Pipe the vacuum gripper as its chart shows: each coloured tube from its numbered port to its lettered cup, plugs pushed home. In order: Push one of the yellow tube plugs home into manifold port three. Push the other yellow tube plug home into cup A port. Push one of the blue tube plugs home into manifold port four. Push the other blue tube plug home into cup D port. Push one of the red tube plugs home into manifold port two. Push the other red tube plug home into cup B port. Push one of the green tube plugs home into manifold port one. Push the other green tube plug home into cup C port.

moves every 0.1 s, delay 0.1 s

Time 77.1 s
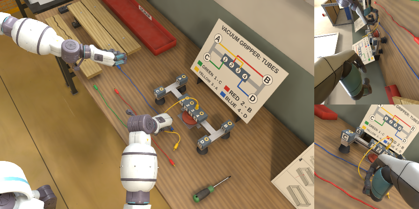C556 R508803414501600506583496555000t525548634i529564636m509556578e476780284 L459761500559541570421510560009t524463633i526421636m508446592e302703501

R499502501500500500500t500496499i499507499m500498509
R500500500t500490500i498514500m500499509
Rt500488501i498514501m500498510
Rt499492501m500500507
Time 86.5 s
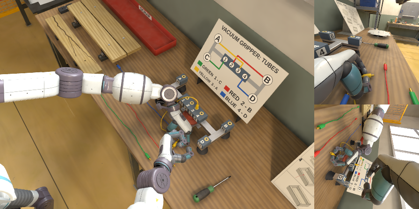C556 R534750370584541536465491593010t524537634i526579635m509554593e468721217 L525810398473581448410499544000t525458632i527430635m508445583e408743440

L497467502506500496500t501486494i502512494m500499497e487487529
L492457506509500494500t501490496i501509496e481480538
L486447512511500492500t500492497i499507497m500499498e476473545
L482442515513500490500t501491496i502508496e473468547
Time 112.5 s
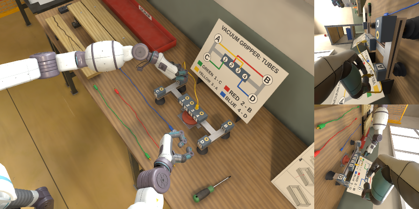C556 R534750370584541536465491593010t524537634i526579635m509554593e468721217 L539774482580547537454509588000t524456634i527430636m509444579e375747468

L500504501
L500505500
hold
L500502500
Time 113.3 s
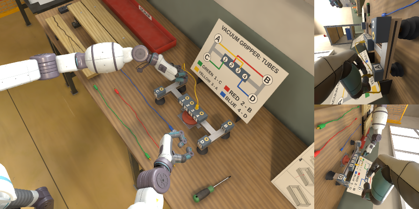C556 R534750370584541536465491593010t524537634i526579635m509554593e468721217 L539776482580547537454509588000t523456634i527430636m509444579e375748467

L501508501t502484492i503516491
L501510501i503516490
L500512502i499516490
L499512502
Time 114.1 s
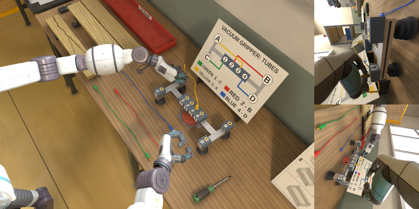C556 R534750369584541536465491593010t524537634i526579635m509554593e468721217 L539779482580547537454509588000t519455633i527429636m509444579e376750466

hold
hold
L501505500t505489495i503513492
L501503500t502496499i501505498
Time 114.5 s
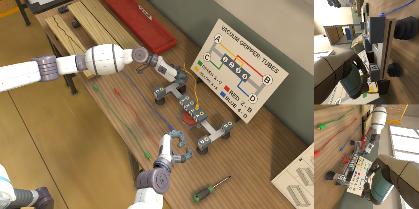C556 R534750369584541536465491593010t524537634i526579635m509554593e468721217 L539779482580547537454509588000t519455633i527429636m509444579e376750466

L501501500t500501500i499500500
L501499500i499499500
L501496501t500501500
L502493501t500501500i500498500
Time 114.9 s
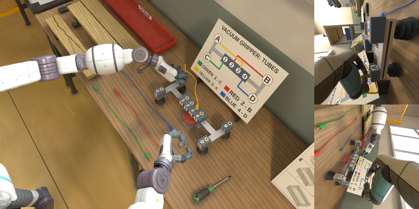C556 R534750370584541536465491593010t524537634i526579635m509554593e468721217 L539779482580548537454509588000t519456633i527428637m509444579e375750466

Lt500503500i500497500
Lt501506500i499494499m500501504
Lt505498500i500503498m500502514
Lt505491498i501510496m500502510
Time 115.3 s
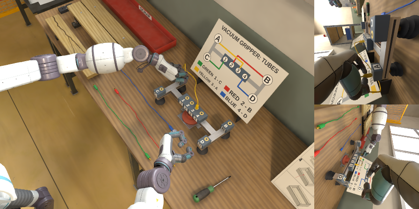C556 R534750370584541536465491593010t524537634i526579635m509554593e468721217 L540777482580547537454509588006t520460633i526424636m509445581e376749467

Lt503498500i500502499m500500510
Lt501500500i500501500
Lt502495497i501505497m500499500
Lt502488494i502512494m500501496
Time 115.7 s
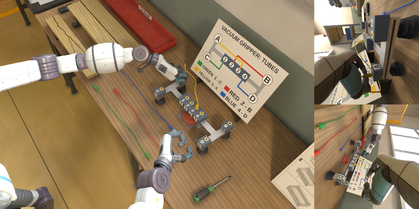C556 R534750370584541536465491593010t524537634i526579635m509554593e468721217 L540777482580547537454509588001t523458633i527427635m509446593e376749467

Lt502485493i503514493m500501496
Lm500500496
Lt502489495i502510495m500500496
L500501500t500493497i500507497m500500496
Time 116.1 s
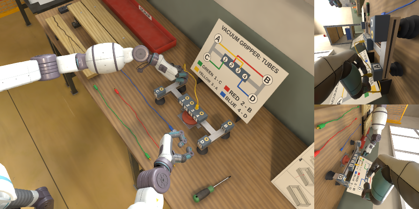C556 R534750370584541536465491593010t524537634i526579635m509554593e468721217 L539777482580547537454509588000t524456633i528429635m509446588e376749467

Lt500494498i500506497m500500496
L500501500m500500496
L500503500m500500496
L500507500
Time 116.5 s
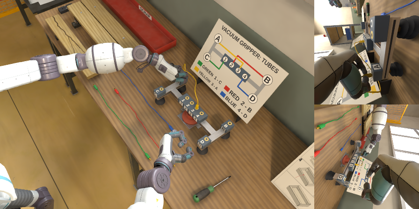C556 R534750370584541536465491593010t524537634i526579635m509554593e468721217 L539777482580547537454509588000t523456633i527429635m509446582e376749467

L500509500t501493497i501507496m500499497e500501499
L500511501t502492496i501508495
L501512501t503490496i502510495m500498498
L501512501t504489495i503512494
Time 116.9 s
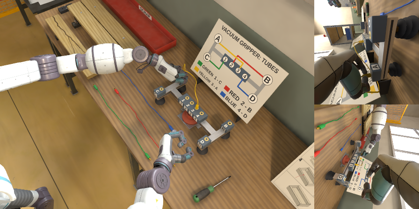C556 R534750369584541536465491593010t524537634i526579635m509554593e468721217 L539778482580547537454509588000t522455632i527428635m509445579e376749466

Lt504488494i502513493
Lt505486494i503514492
hold
hold
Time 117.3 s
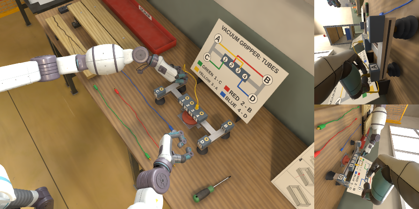C556 R534750369584541536465491593010t524537634i526579635m509554593e468721217 L539779483580547537454509588000t521455632i528428635m509444578e376749466

R511500486500503500500 L500507500t502493497i499508495
R520500471500507500500 L500505500t499500500i498501499
R524499464500508500500 L500503500t500501500i498500500
R522499467500507500500 L500499500501500500500t501502500i499499500
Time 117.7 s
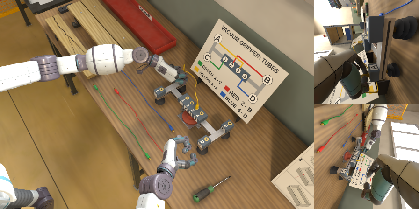C556 R539750361586541531471491595010t524537634i526579635m509554593e466719213 L539779482580547537454509588000t520455632i528428635m509444578e376749466

R514499480 L496496498
R505500493500502499500 L492494496t500502500i499498500
L486492493t500505500i499495500m500500501
L483490491498499500500t501505501i499494500m500501506
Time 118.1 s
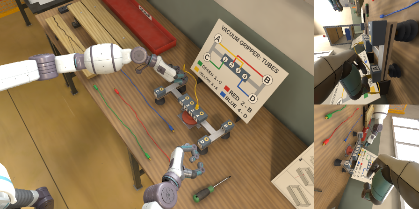C556 R544750354588540526475491596010t524537634i526579635m509554593e463715209 L537777481580547538453508588002t521458632i527426635m509444578e373749468

L485488485493496502500t502504501m500500507
L489489479486492504500t503502501m500500507
L493489476481489505500m500500507e493503501
L494491474479488506500m500501506e497514492
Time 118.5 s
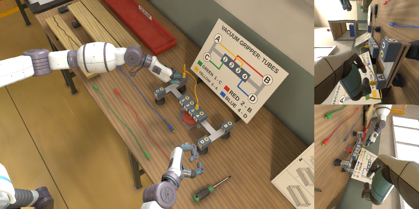C556 R544750354588540526476491597010t524537634i526579635m509554593e463715209 L531773474575555537446518582009t523462633i526421635m509444586e366747473

L495492473478487506500m500501506e499519487
L495492473478486506500
L494494474477486506500
L494495474477486506500
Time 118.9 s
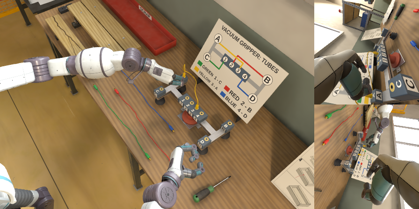C556 R544750354588540526476491597010t524537634i526579635m509554593e463715209 L528770462562572530429536560009t524463633i526421635m509446593e366754468

L494497474477486506500
L495498473478486506500
L495501474478486506500
L494503475478486506500
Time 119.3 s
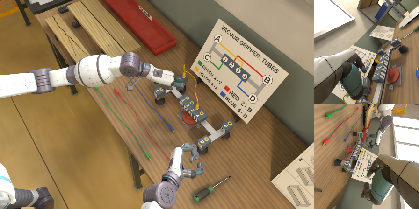C556 R544750354588540526476491597010t524537634i526579635m509554593e463716209 L525769450550585514416545530009t524463633i526421635m509446593e367764459

L494507477478486506500
L495509478478486506500
L496513479478486506500
L496517480478486506500e501519473
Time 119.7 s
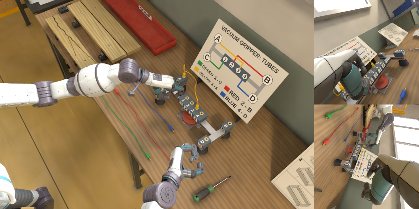C556 R544750354588540526476491597010t524537634i526579635m509554593e463716209 L522772440542591494409542497009t524463633i526421635m509446593e369773446

L496520482478486506500e498515480
L495522484478486506500e496512483
L495523484478486506500e494509489
L496524484478486506500e492505497
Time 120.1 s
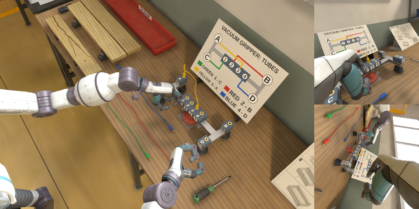C556 R544750354588540526476491597010t524537634i526579635m509554593e463715209 L520781431537588471410527466009t524463633i526421635m509446593e369780437

L496527487479487506500e491505499
L497528490481489505500e492508491
L498533492485491504500e491506495
L499535495489493503500e491504500
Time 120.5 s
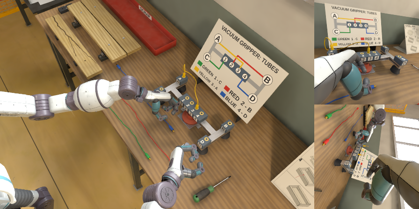C556 R544750354588540526476491597010t524537634i526579635m509554593e463716209 L518792425537580453417507445009t524463633i526421635m509446593e366783434

L499531500492495502500e493505498
L499524500494497501500
L500513500497498501500
hold
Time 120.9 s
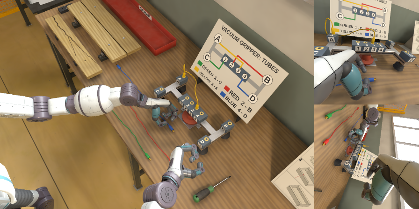C556 R544750354588540526476491597010t524537634i526579635m509554593e463716209 L518804424539575447421498439009t524463633i526421635m509446593e363785433

hold
hold
hold
L502502497
L504503493
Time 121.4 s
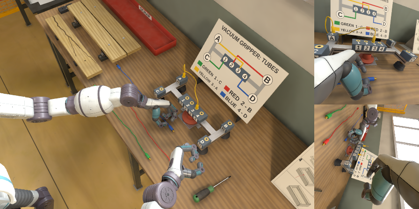C556 R544750354588540526476491597010t524537634i526579635m509554593e463716209 L518804424538575447421497439009t524463633i526421635m509446593e363785432

L505504490
L505505490
L503508494
L501510498
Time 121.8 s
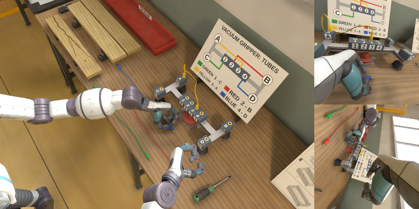C556 R544750354588540526476491597010t524537634i526579635m509554593e463716209 L520806421538576447421497439009t524463633i526421635m509446593e364786430

L500509500
L500506500
L500504500
L500505500
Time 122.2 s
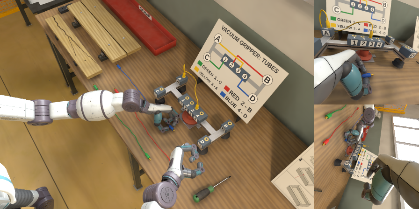C556 R544750354588540526476491597010t524537634i526579635m509554593e463716209 L520809420538575447421497439009t524463633i526421635m509446593e364787429

L500505500500500500500
hold
hold
Li500500501
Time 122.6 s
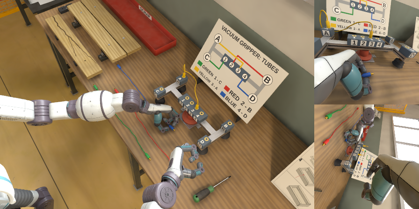C556 R544750354588540526476491597010t524537634i526579635m509554593e463716209 L520809420539575447421498439009t524463633i526421635m509446593e364787429

Lt499496501i500504501
hold
Li500504500
Lt499497500i500505500
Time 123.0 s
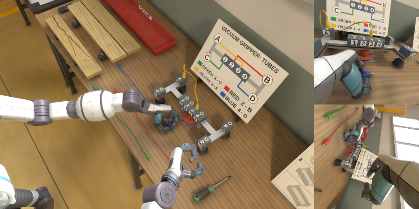C556 R544750354588540526476491597010t524537634i526579635m509554593e463716209 L520809420539575447421498439005t525460633i526424635m509446593e364787429

hold
L500504500t499497500i500504501
Lt499501500i500501500
Lt499498499i500503499m500500499
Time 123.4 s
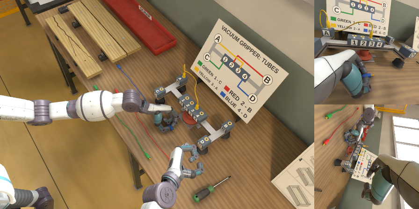C556 R544750354588540526476491597010t524537634i526579635m509554593e463716209 L520809420539575447421498439002t525459634i527428635m509446593e364787429

Lt500495497i501505497m500501496
Lt500493497i501506497
Lm500500496
Lm500500496
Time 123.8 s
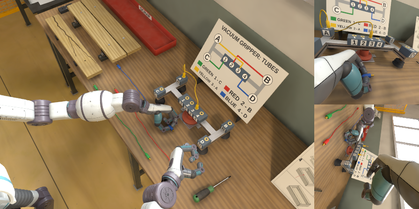C556 R544750354588540526476491597010t524537634i526579635m509554593e463716209 L520810420539575447421498439000t525458633i527429634m509446590e364787429

Lm500500496
hold
L500500500500500500500t500493498i501506498m500500496
L500493500502501500500t500489495i502511495m500500496e501494511
